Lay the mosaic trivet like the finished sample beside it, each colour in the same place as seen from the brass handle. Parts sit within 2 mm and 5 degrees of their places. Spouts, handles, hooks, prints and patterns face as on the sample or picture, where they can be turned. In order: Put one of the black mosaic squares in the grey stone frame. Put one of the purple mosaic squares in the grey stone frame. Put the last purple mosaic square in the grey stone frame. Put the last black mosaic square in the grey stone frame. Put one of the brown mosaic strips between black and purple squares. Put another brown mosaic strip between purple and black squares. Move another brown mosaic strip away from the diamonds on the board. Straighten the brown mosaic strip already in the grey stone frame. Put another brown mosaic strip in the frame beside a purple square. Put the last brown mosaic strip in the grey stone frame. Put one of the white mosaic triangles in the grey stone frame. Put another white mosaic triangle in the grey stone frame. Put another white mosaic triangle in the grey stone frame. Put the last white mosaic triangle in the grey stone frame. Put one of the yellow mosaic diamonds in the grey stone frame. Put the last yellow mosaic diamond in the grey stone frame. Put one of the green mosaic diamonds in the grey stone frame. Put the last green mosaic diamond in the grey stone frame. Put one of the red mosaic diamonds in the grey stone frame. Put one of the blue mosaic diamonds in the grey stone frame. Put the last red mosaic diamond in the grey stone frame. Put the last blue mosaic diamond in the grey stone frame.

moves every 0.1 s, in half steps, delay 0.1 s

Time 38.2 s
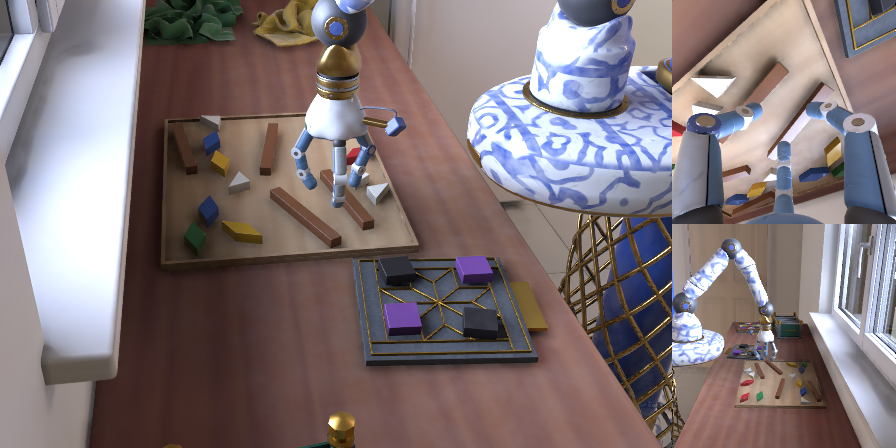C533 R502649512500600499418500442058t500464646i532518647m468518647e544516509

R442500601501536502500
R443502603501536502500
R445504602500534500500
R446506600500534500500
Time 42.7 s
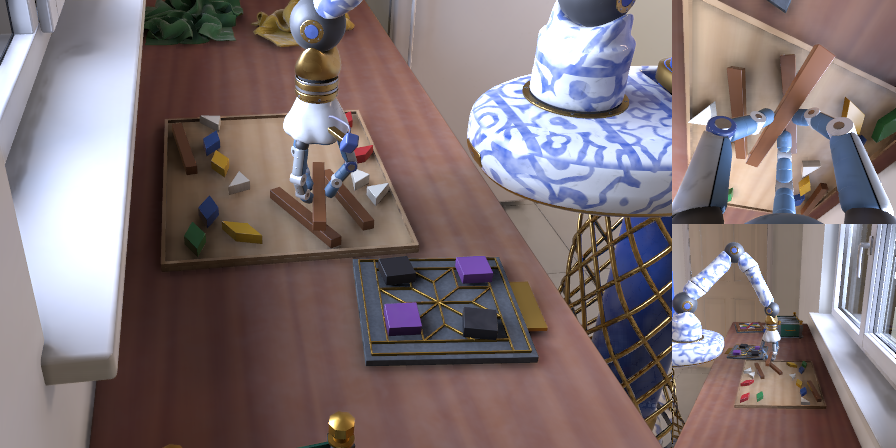C533 R497650505499600501400499497023t500479646i516509647m484510646e544520500

R540502397497498499500
R542504396498496501500e543510447
R543506398
R541508401500498500500
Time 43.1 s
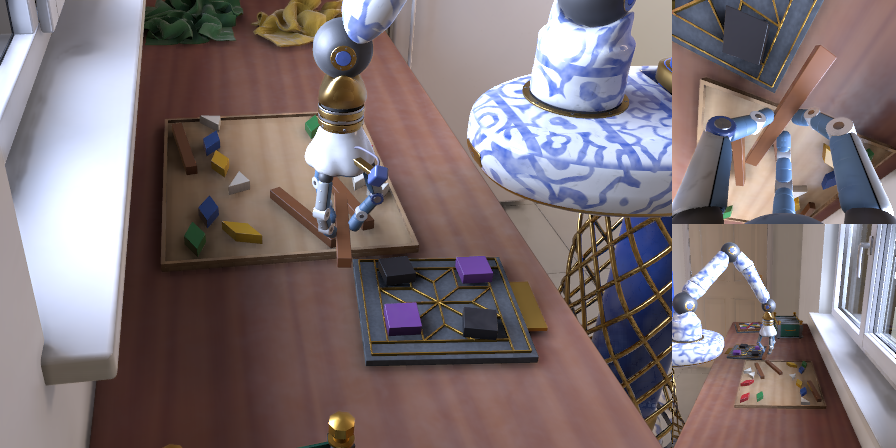C533 R505650483500600500400500496024t500478647i516509646m483509646e553521489

R537510406
R531512425499498498500
R523512445
R511510471
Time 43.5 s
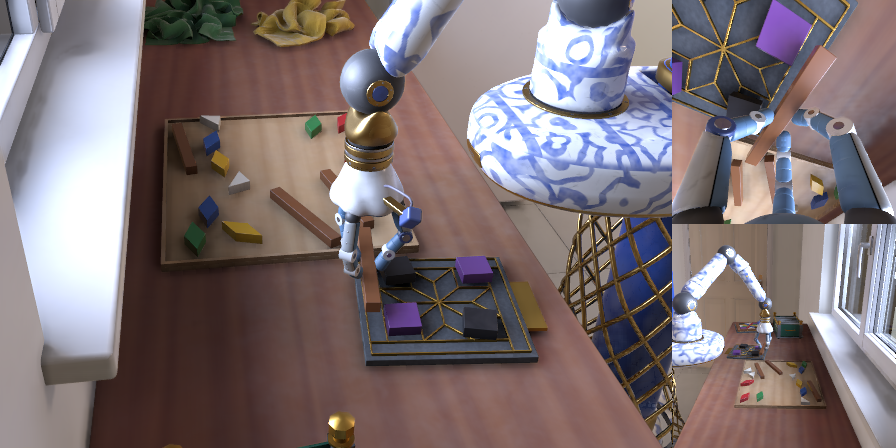C533 R513652464500600501400500494023t500478647i516509646m483509646e560525479

R504506488i497494497
hold
hold
hold
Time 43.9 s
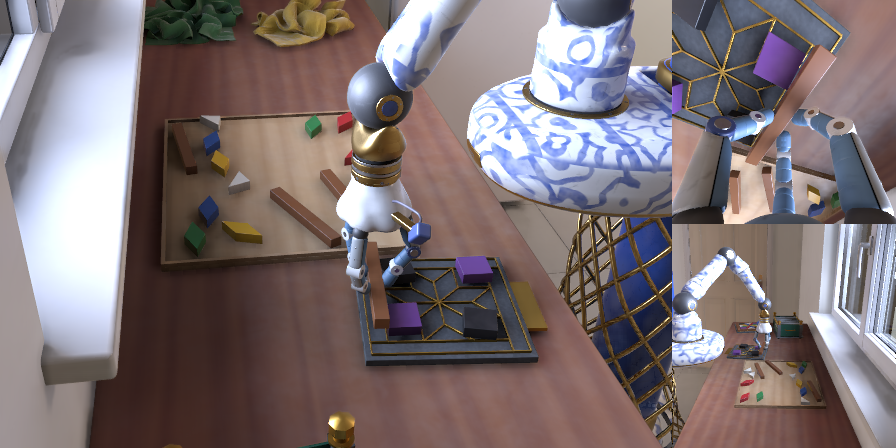C533 R514654459500600500400500494023t500478647i516509646m484509646e561527477

R496506501
R494510500
R496514499500498500500t500507498i494497497m506497497
R500516500
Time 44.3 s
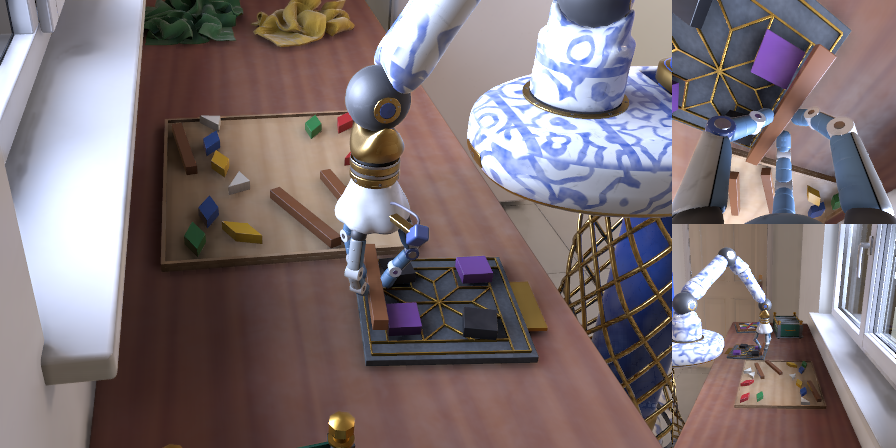C533 R514655460500600500400500494024t500478647i516509646m484509646e560528477

R500516500
R500514500
R500510500
hold
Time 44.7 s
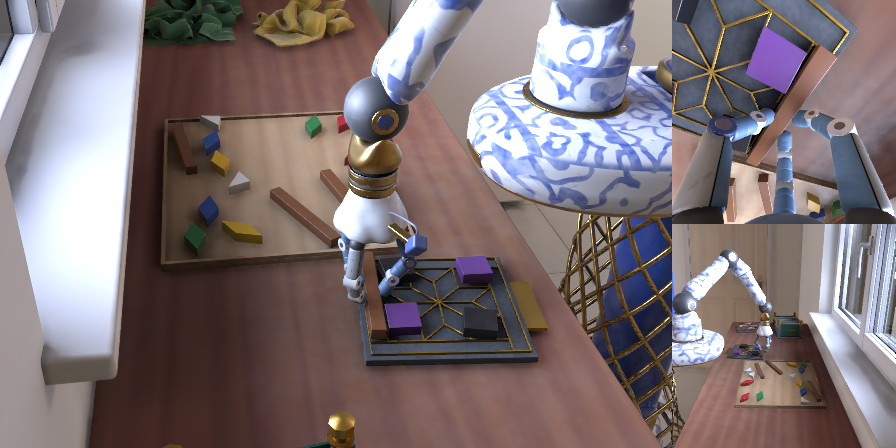C533 R514658459500600500400500493022t500479647i515510646m485510646e559530476

Ri496495498m503496498
Ri495496498m504497498
hold
hold
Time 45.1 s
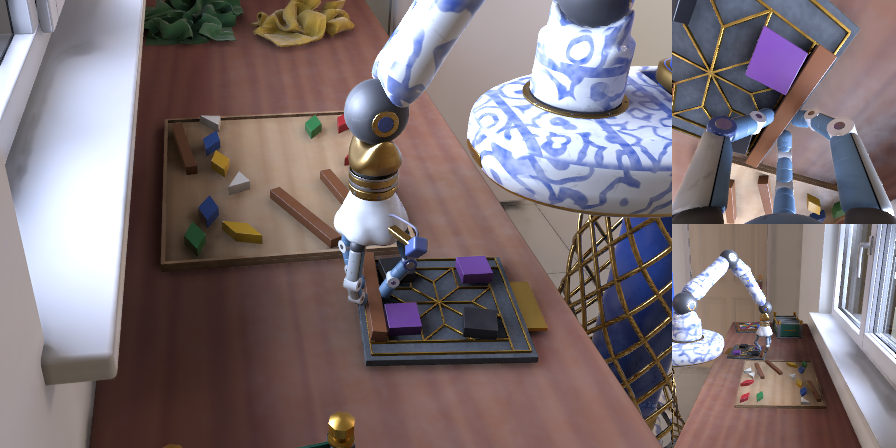C533 R514659459500600500400500493022t500479647i515509645m485509645e559530476

R500498500
R500494500
hold
R498498501
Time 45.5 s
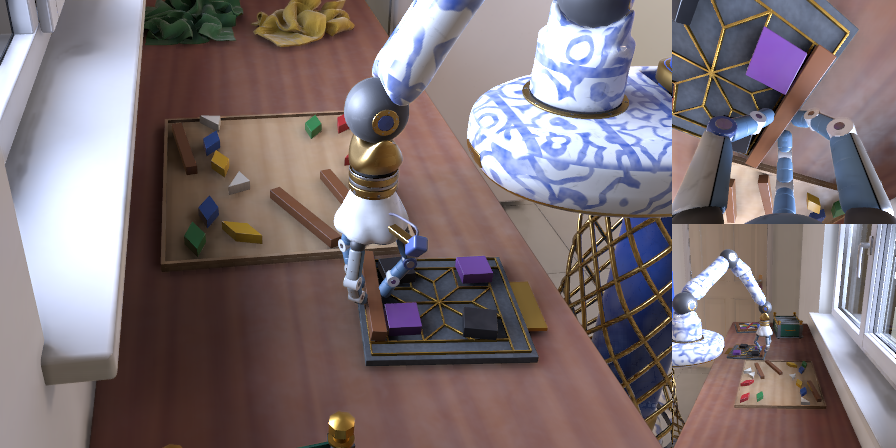C533 R514658459500600500400500493022t500479647i515510646m486510645e559530476

R498504501
R501508502
hold
R500504500
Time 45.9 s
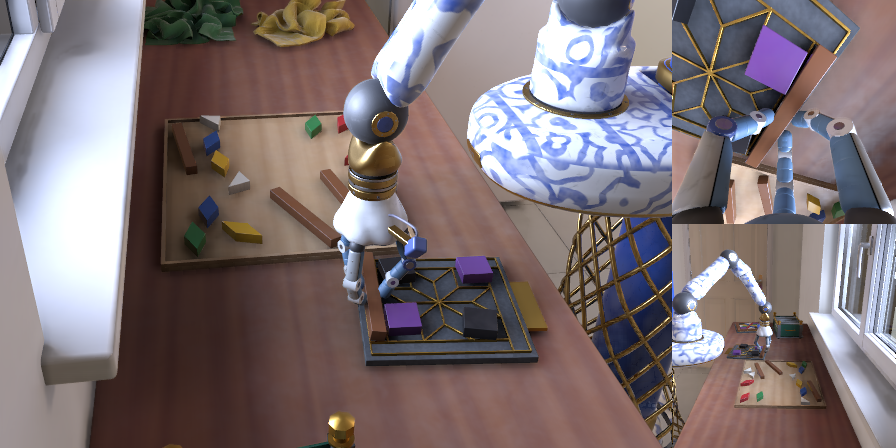C533 R514659460500600500400500493021t500479647i514510645m486510645e558530476

hold
hold
R500502500
R500498500t500503498i500498499m500499500
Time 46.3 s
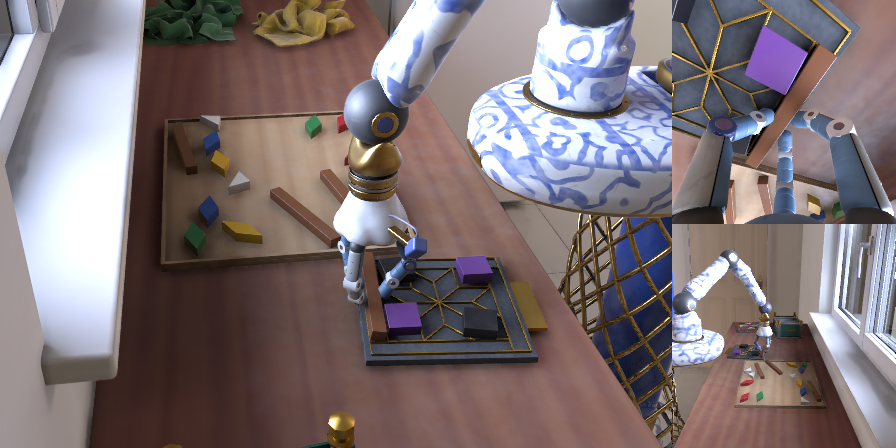C533 R514659460500600500400500493021t500479647i514510645m486510645e558530476

R500490500t500497499i507502501m493502501
R499478503t500492500i511505502m489505502
R494470513500496500500t500492500i511505501m489505501
R487468530500490500500
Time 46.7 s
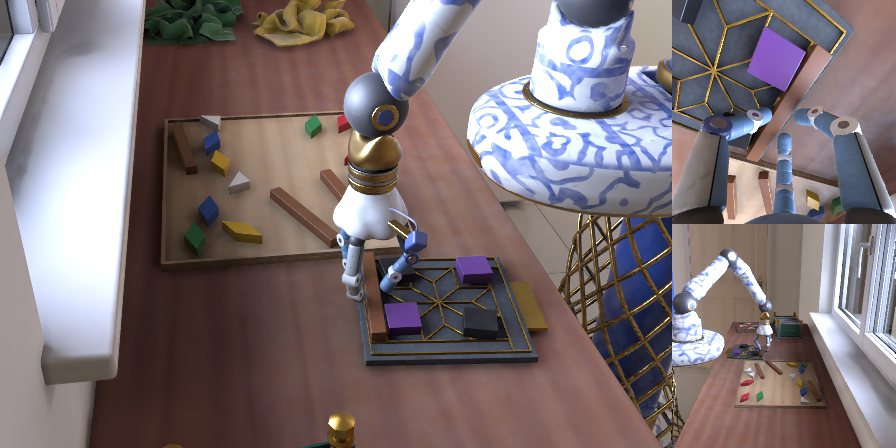C533 R513656460500600500400500493034t500473647i521512646m479512646e559529477

R471472557500482500500t500498500
R461476582500474500500m499500500
R454484597500470500500
R450490600501468502500e457486553
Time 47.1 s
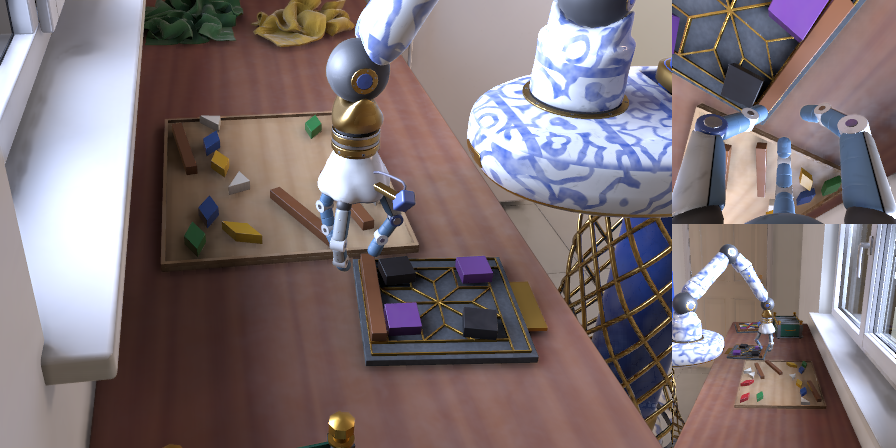C533 R507651473500600500402500478044t500470647i526515646m474515646e556523485

R450496600501466502500e457492551
R452502600500468500500
R454510599500468500500
R456516592503470501500
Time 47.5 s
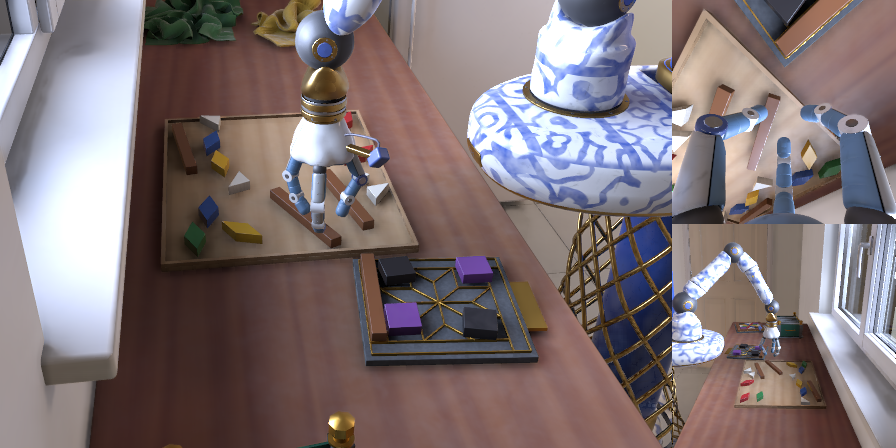C533 R497650494500600499410500456044t500470647i526515646m474515646e546521497

R466520571503478501500
R477522548500484500500
R489516523
R495508510
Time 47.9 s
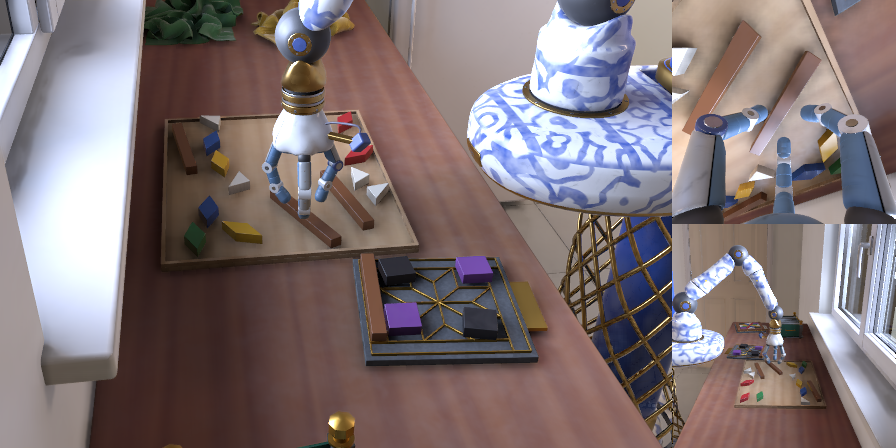C533 R491655507501600500418500442044t500470647i526515646m474515646e537524507

R498502501501500502500
hold
hold
hold
R500516500t500506500i496497500m504498500
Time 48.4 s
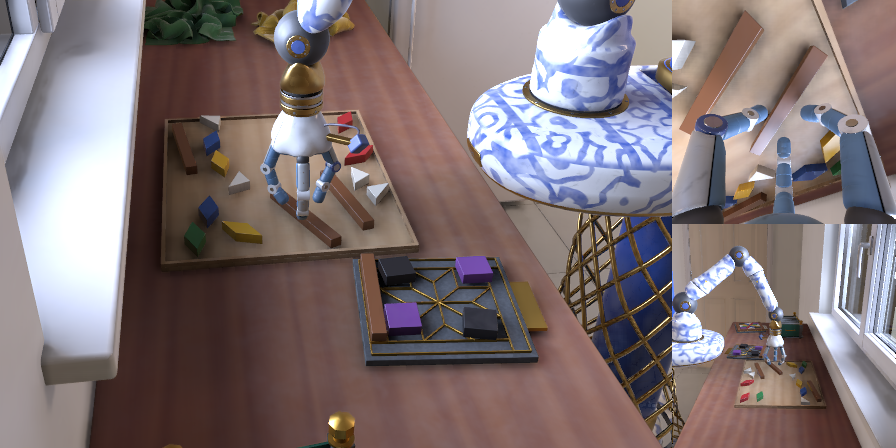C533 R491655508500600500419500442044t500470647i526515646m474515646e536524507

R501530502t500511500i491495500m509495500
R499528503500498500500t500502500i498499500m502499500
R500514500t500505498i493496498m507496498
Rt500504500i497498500m503499500
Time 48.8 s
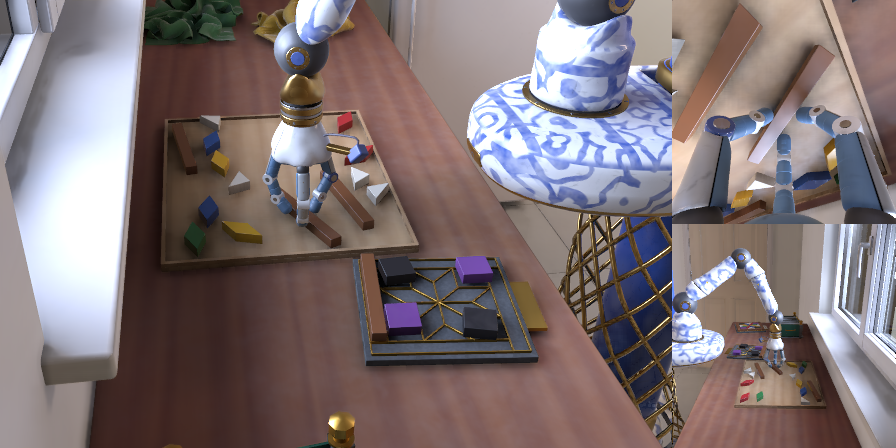C533 R491660508500600500419500442031t500477647i521512647m480512646e533527507

Rt500504500m503498500
Rt500498501i497498501m498501501
Rt500502499i497498499m502498499
Rt500506497i494496496m506496497
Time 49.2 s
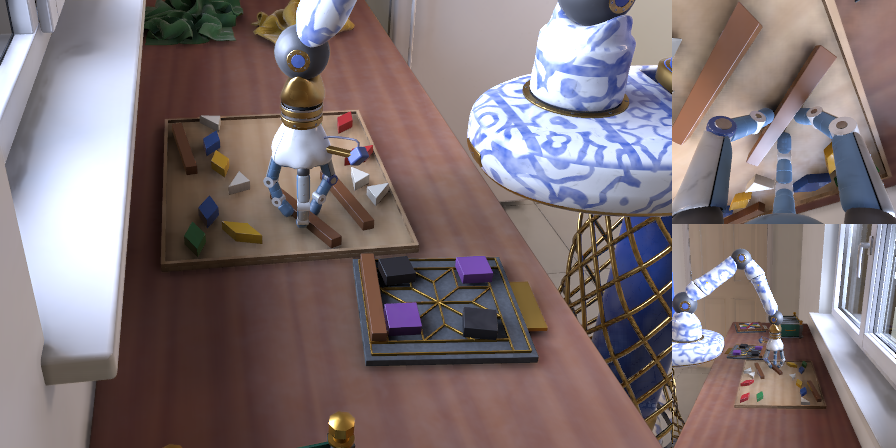C533 R491660508500600500419500441028t500477647i518511647m481511646e533527507

hold
Rt500506498i495496497m506496498
hold
R500498500
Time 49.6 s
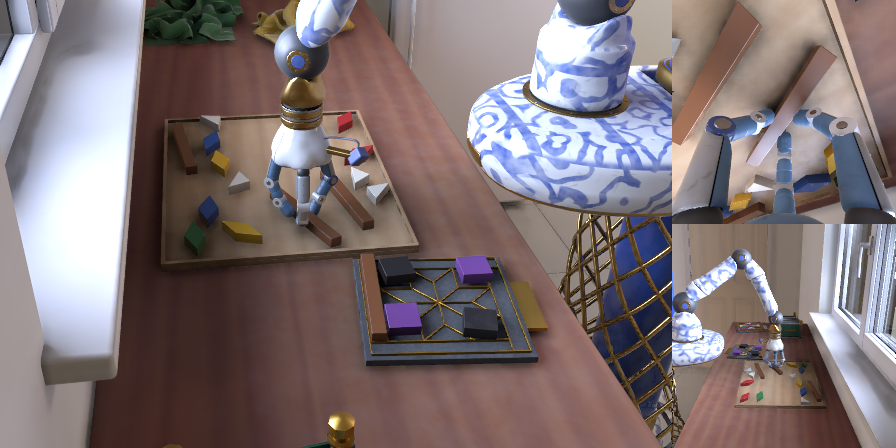C533 R491660508500600500419500441024t500479646i517510645m483510645e533528507

R500488500m504497498
R500476500
R506470492500498500500
R512470481500492500500
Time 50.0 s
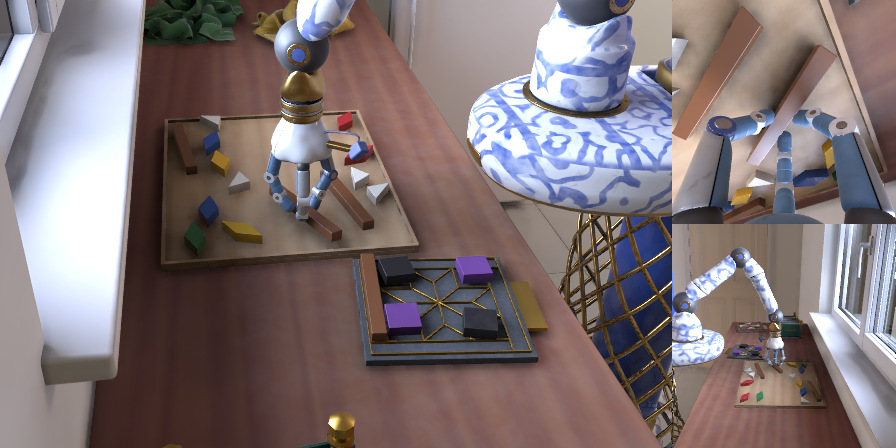C533 R491657508500600500419500441024t500479646i516510645m484510646e534526507

R529474456500482500500
R544476432500472500500
R553482416502466499500
R557486410502464499500
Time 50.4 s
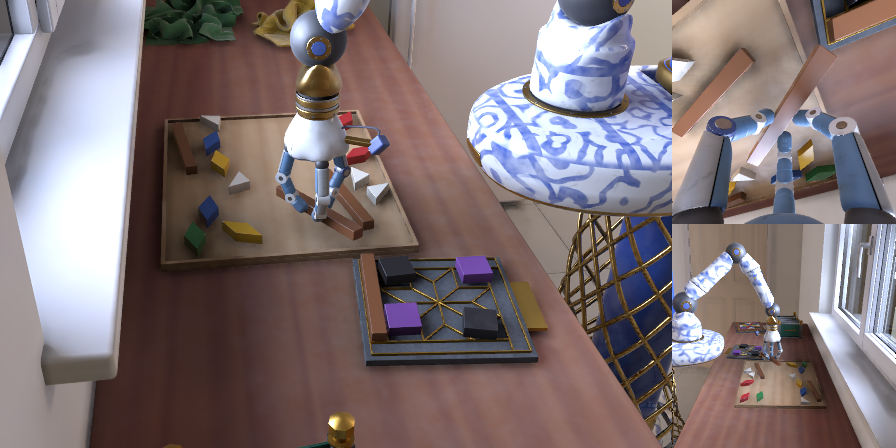C533 R496652499499600500427499432024t500479646i516510645m484510646e541521504

R558490405500464500500
R559492407499464498500e543494459
R558494407499464498500
R558496407500462500500
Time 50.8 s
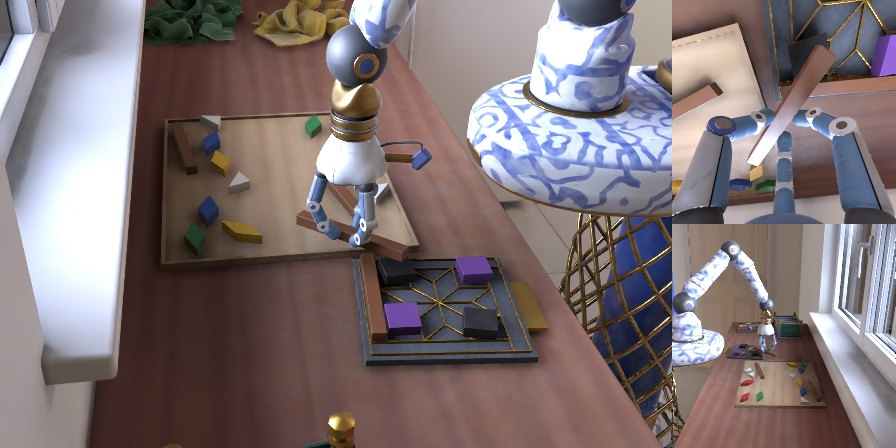C533 R510650477500600500450500413024t500479646i516510645m484510646e550519496

R559498409500464500500
R558500407499464498500
R558502407497464499500
R558506407498462501500
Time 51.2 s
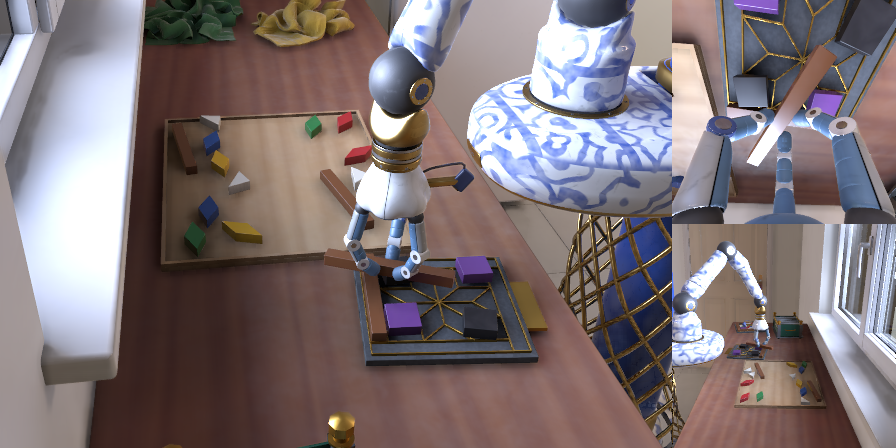C533 R522650458500600501475501403024t500479646i516510645m484510646e558520487

R555508410500464500500
R551510416500468500500
R541514435498474501500
R531516455497482499500
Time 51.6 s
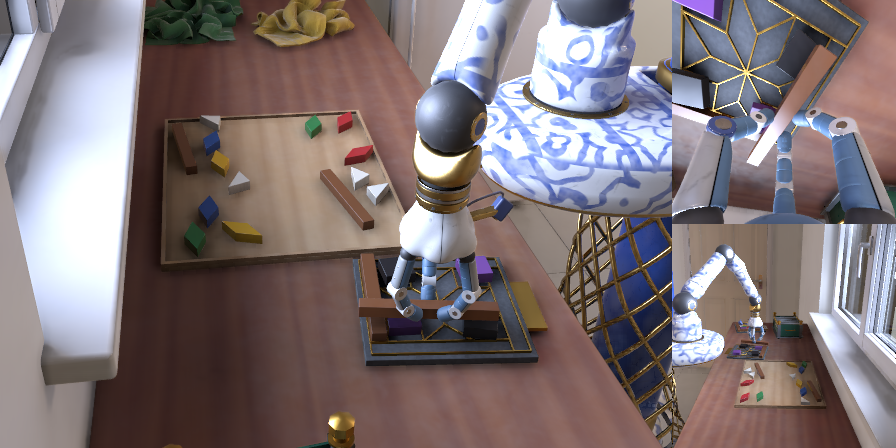C533 R533652439500600501500501400024t500479646i516510645m484510646e563524479

R517512475499490498500
R506506492500496500500
hold
hold
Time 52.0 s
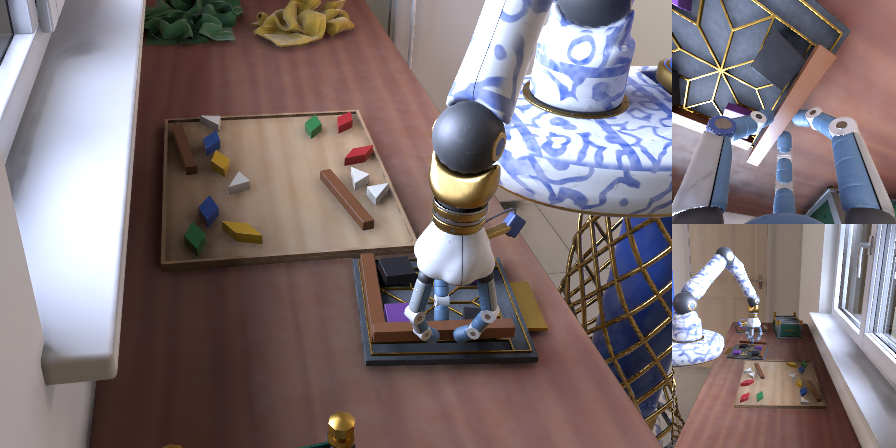C533 R536654435500600500506500400024t500479646i516510645m484510646e564527476

R498500501
hold
hold
R500504500
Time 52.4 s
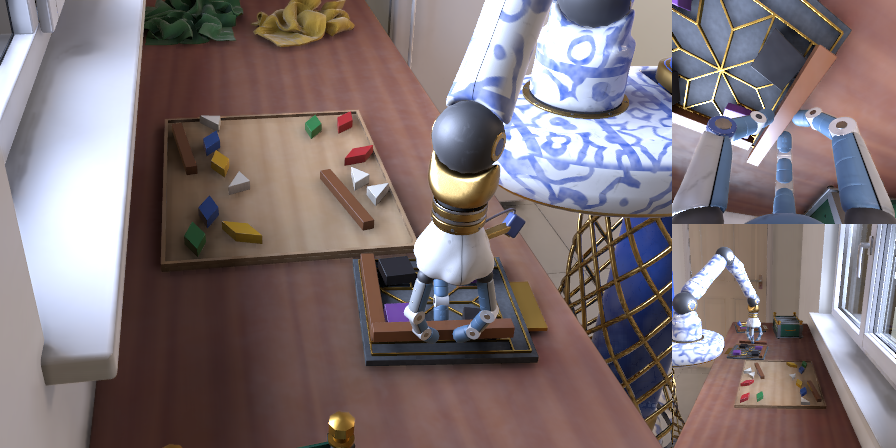C533 R536654435500600500506500400024t500479646i516510645m484510646e564527476

R500510500
R499514498e502510489
R500516500
R500516500
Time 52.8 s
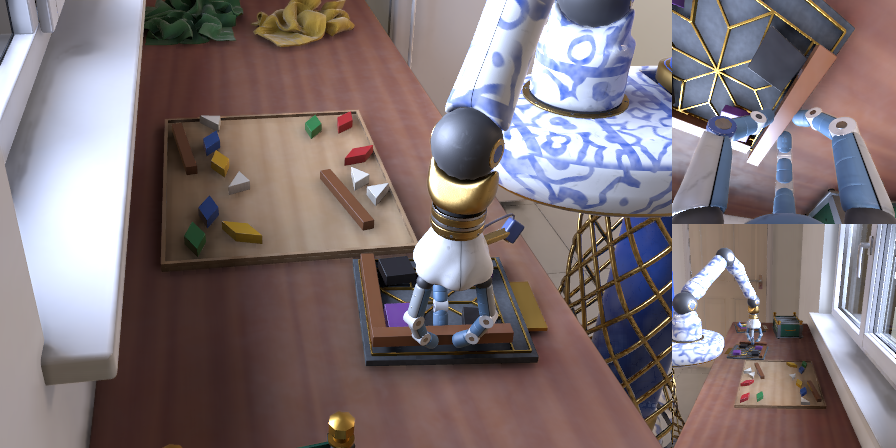C533 R536657435500600500506500400024t500479646i516510645m484510646e564528475

R500514500
R500510500i495497498m504496498
hold
hold
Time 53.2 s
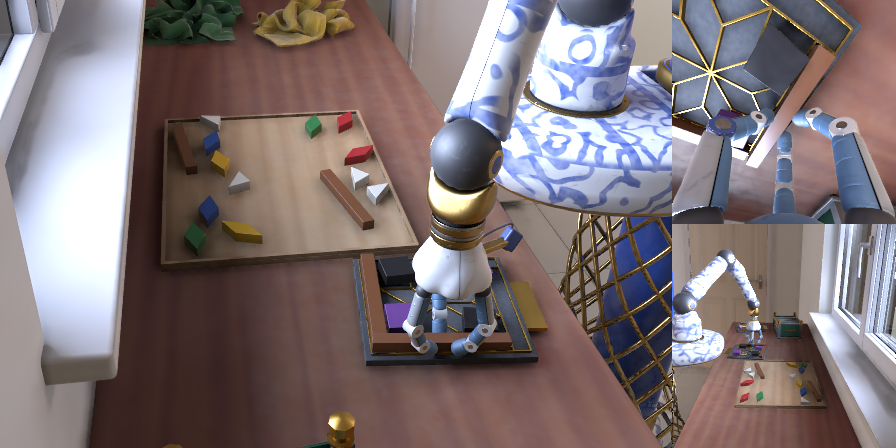C533 R536659435500600500506500400024t500479646i516510645m484510645e564530473

Rt500504499i497497499m502497499
R500498500t500501500i499499500m501499500
R500488500t500499500i501500500m499500500
R499478503500502500500t500499500i502501500m499501500
R492474513500506500500t500498500i502501500m498501500
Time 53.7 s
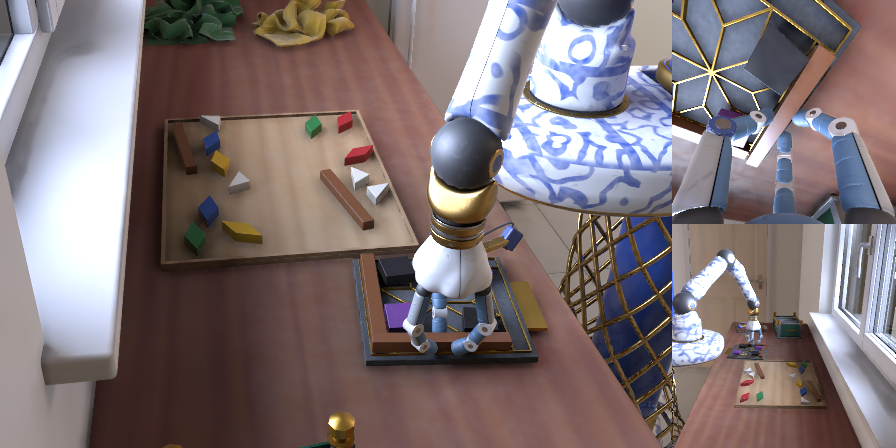C533 R536659435500600500506500400025t500478647i516511646m484510646e564529473

R481476526500512500500t500498500i503501500m498501500
R465480544500524500500t500497500m497501500
R453484559500532500500i503501500m497501500
R446488570500538500500i503501501m497501501
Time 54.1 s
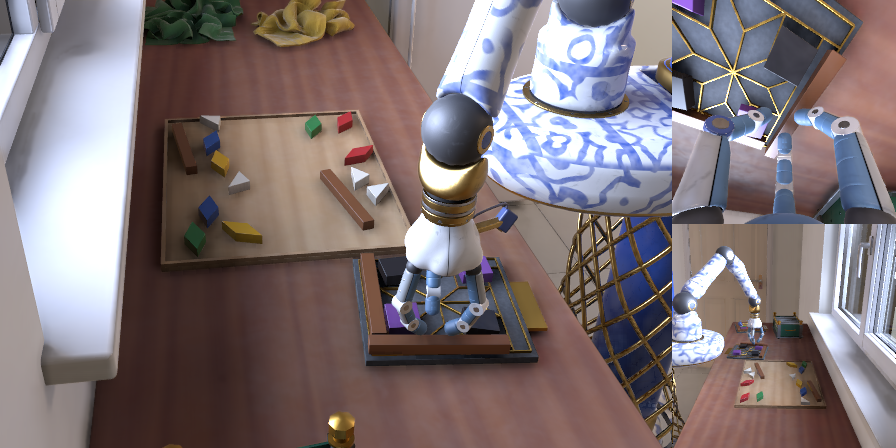C533 R532653440500600500497500400030t500475647i519512646m481512646e563525478

R445490572500538500500m497501501
R445492572500538500500i502501501
R443494573500538500500
R443496573502538499500
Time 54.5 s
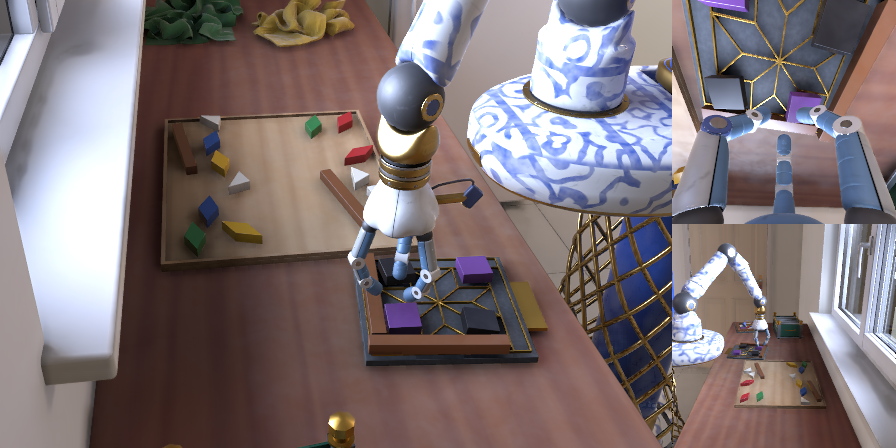C533 R520651455500600500470500405035t500474647i522513646m478513647e558522484

R445496572502538499500
R445496572500538500500
R445496572500538500500e474500524
R443496573500538500500e476504521
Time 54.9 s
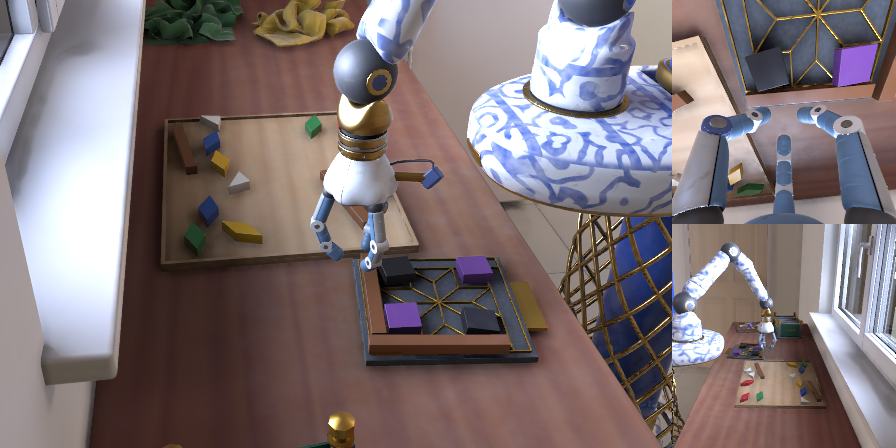C533 R509650470500600500444500417036t500474647i522513647m478513647e552521491

R445498572500538500500
R445498572500538500500
R443498573500538500500
R445498572500538500500
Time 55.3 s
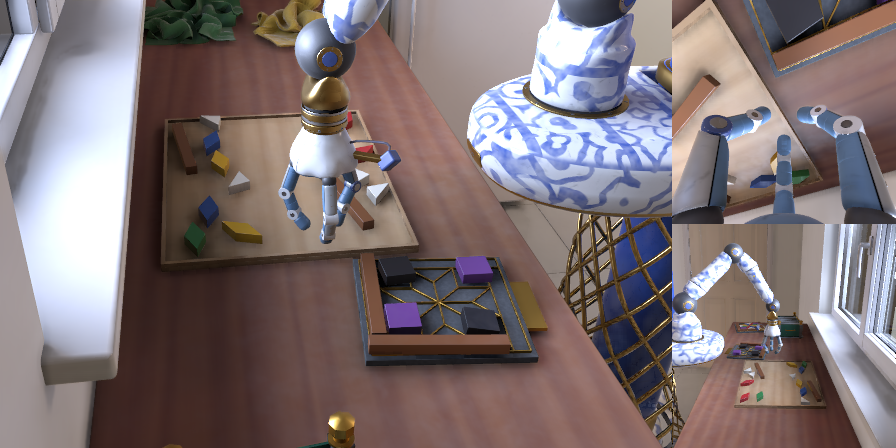C533 R497650485500600500423500436036t500474647i522513647m478513647e546522496

R445498572501538502500
R445500572502538499500
R444500571500538500500
R445500572500538500500
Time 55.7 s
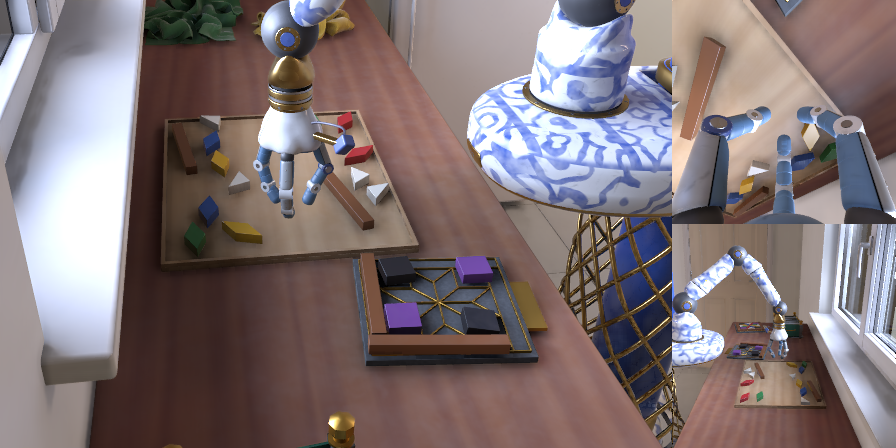C533 R487650499500600500410500456036t500474647i522513647m478513647e539525502

R446500574501538502500
R445500572501538502500
R445500572500538500500
R445502572500538500500e465536521
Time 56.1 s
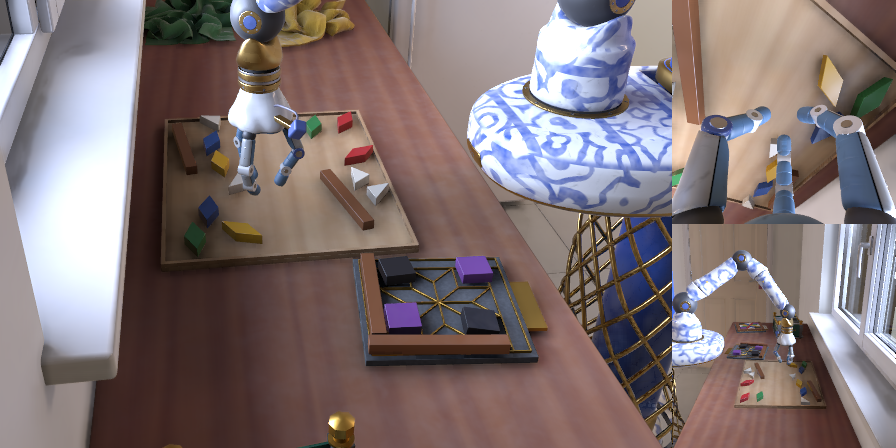C533 R474650516500600500401500487036t500474647i522513647m478513647e532530507

R445504572500538500500
R445504572501540502500
R445502572501538502500
R445502572501538502500
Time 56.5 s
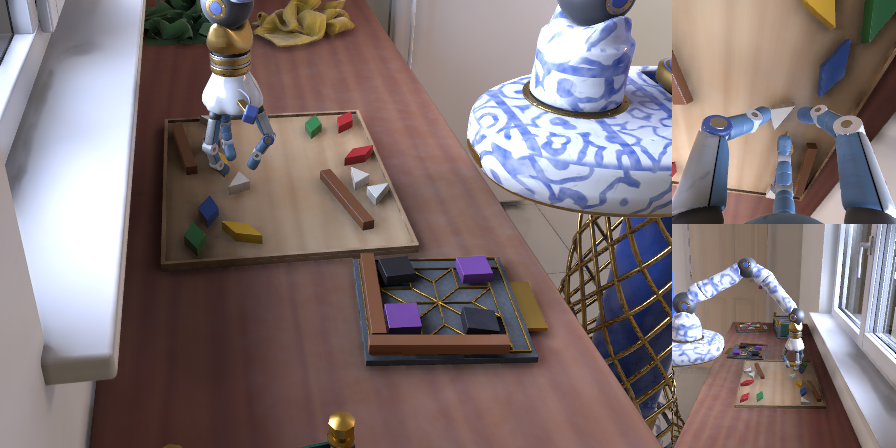C533 R463651531501600500401501515036t500474647i522513647m478513647e524538513

R445504572500538500500
R445506572500538500500
R447508572501538502500
R448510569501536502500
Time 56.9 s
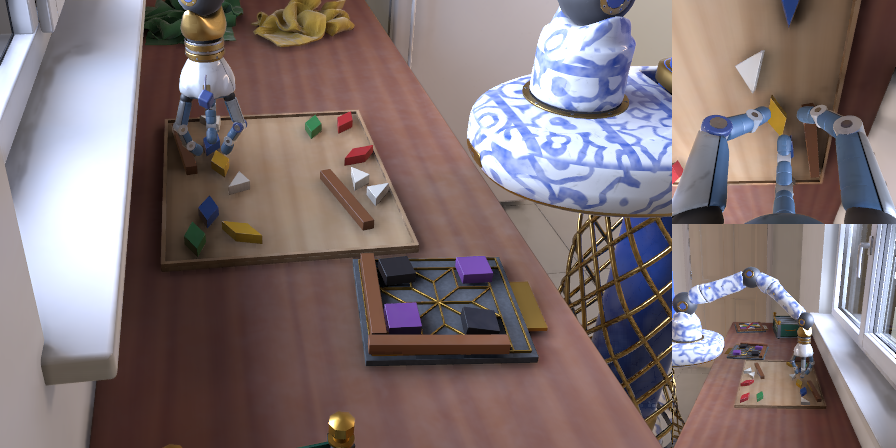C533 R451651547501600500409501542036t500474647i522513647m478513647e517548522

R449510567501534502500
R460512554501528502500
R472514540501522502500
R482510521501512502500
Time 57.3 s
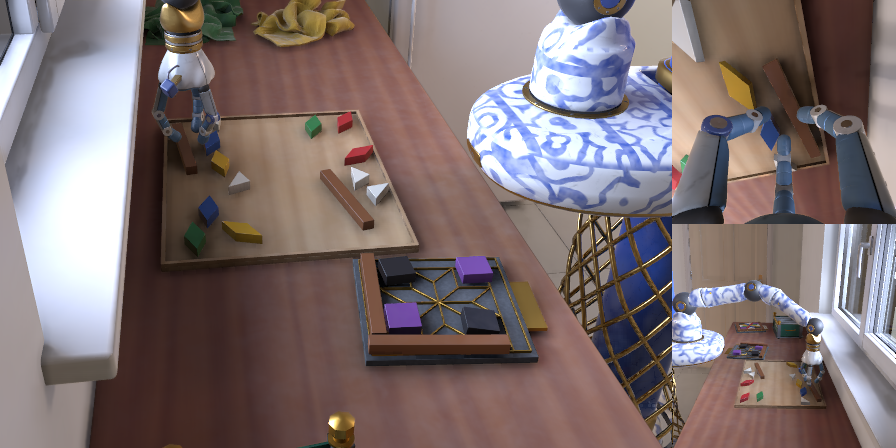C533 R441654560501600500422501563036t500474647i522513647m478513647e511562533

R493506509
R499502503
R500500500500500500500
hold
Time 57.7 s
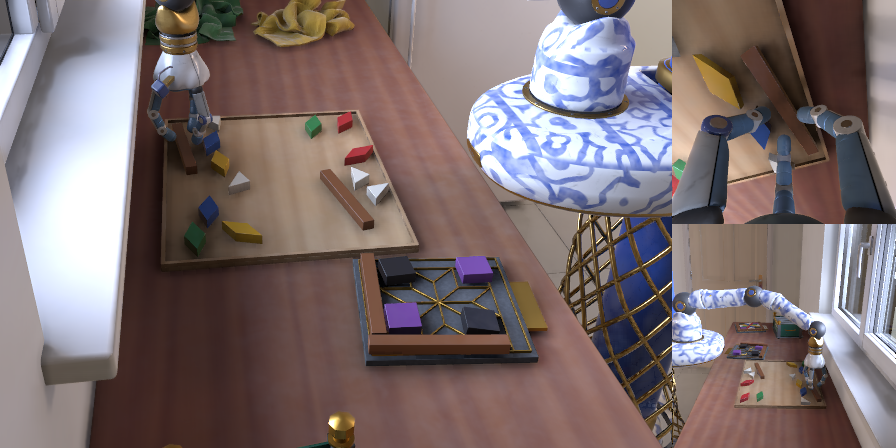C533 R438655563500600500426500567036t500474647i522513647m478513647e511566536

hold
R498508501
R496518501
R498524501
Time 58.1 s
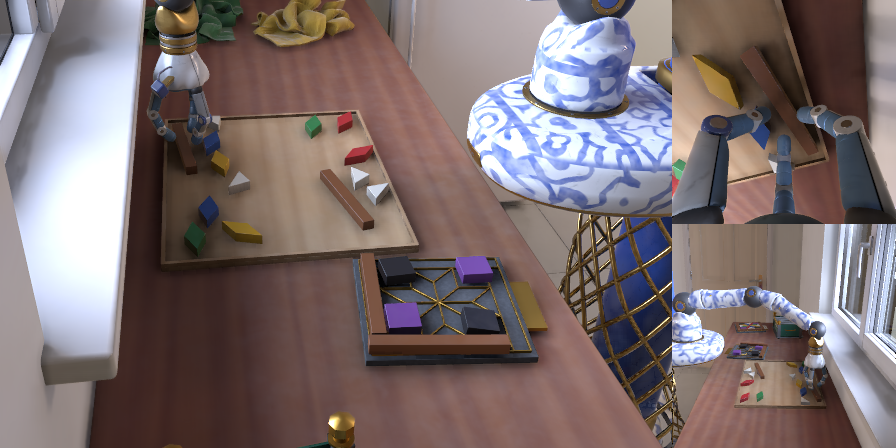C533 R438656563500600500426500567036t500474647i522513647m478513647e510567536

R500520500
R503512501
R504506501
R503502501
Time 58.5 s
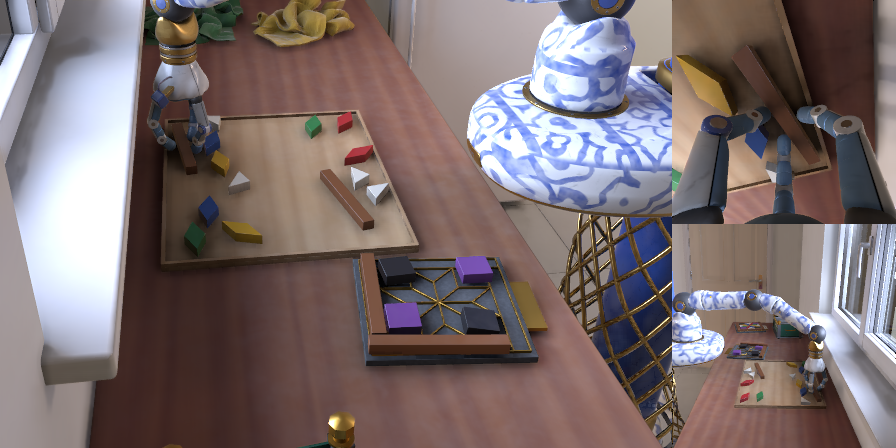C533 R438660563500600500426500567036t500474647i522513647m478513647e510570537

R500502500
hold
hold
hold
